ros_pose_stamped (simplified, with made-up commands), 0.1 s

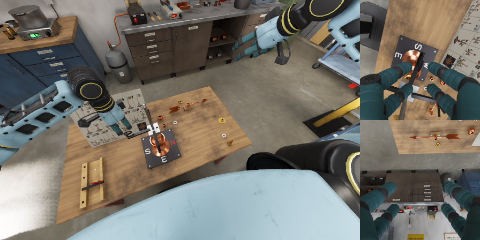R 454 -398 552, 62 0 -79, 0 100 0, 65, tips 19 -41 131, 19 41 131, -19 40 131, -19 -40 131. L 423 113 358, 1 0 -100, 93 37 1, 21, tips 19 18 131, 19 -19 131, -19 -18 131, -19 18 131. Base. Camera 119 -25 783, 51 -18 -84, -34 -94 0
right_pose: {position: {x: 0.4541, y: -0.3984, z: 0.5519}, orientation: {x: -0.001, y: 0.946, z: 0.000, w: 0.326}}
right_gripper: {position: 0.0653}
right_thumb: {thumb_x: 0.0188, thumb_y: -0.0408, thumb_z: 0.1310}
right_index: {index_x: 0.0186, index_y: 0.0408, index_z: 0.1312}
right_middle: {middle_x: -0.0186, middle_y: 0.0400, middle_z: 0.1308}
right_ring: {ring_x: -0.0186, ring_y: -0.0398, ring_z: 0.1306}
left_pose: {position: {x: 0.4228, y: 0.1134, z: 0.3583}, orientation: {x: 0.562, y: 0.827, z: 0.002, w: 0.002}}
left_gripper: {position: 0.0207}
left_thumb: {thumb_x: 0.0185, thumb_y: 0.0182, thumb_z: 0.1307}
left_index: {index_x: 0.0186, index_y: -0.0188, index_z: 0.1313}
left_middle: {middle_x: -0.0186, middle_y: -0.0183, middle_z: 0.1306}
left_ring: {ring_x: -0.0186, ring_y: 0.0183, ring_z: 0.1313}
base: {forward: 0.0000, left: 0.0000, turn_left: 0.000}

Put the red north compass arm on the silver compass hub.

right_pose: {position: {x: 0.4540, y: -0.3985, z: 0.5519}, orientation: {x: -0.001, y: 0.946, z: -0.001, w: 0.326}}
right_gripper: {position: 0.0648}
right_thumb: {thumb_x: 0.0188, thumb_y: -0.0410, thumb_z: 0.1309}
right_index: {index_x: 0.0186, index_y: 0.0408, index_z: 0.1304}
right_ring: {ring_x: -0.0186, ring_y: -0.0397, ring_z: 0.1307}
left_pose: {position: {x: 0.4195, y: 0.1438, z: 0.3644}, orientation: {x: 0.430, y: 0.903, z: 0.001, w: -0.003}}
left_gripper: {position: 0.0206}
left_thumb: {thumb_x: 0.0184, thumb_y: 0.0184, thumb_z: 0.1304}
left_index: {index_x: 0.0186, index_y: -0.0187, index_z: 0.1313}
left_middle: {middle_x: -0.0186, middle_y: -0.0181, middle_z: 0.1306}
left_ring: {ring_x: -0.0186, ring_y: 0.0182, ring_z: 0.1314}
base: {forward: 0.0000, left: 0.0000, turn_left: -0.001}
